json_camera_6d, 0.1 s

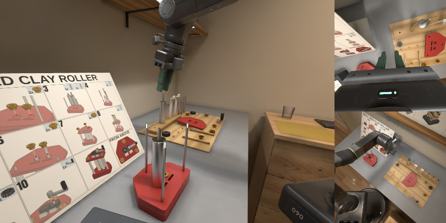R -16 -87 554, -25 88 40, 59 -19 78, 24. Base. Camera 291, 4 -96 -28
{"arm": {"position": [-0.016, -0.087, 0.554], "rotation": [-0.766, -0.437, 0.471, 0.590, -0.188, 0.785], "gripper": 0.024}, "base": [0.000, 0.000, 0.000]}

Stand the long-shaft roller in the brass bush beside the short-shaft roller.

{"arm": {"position": [-0.016, -0.108, 0.615], "rotation": [-0.731, -0.448, 0.515, 0.639, -0.184, 0.747], "gripper": 0.024}, "base": [0.000, 0.000, 0.000]}
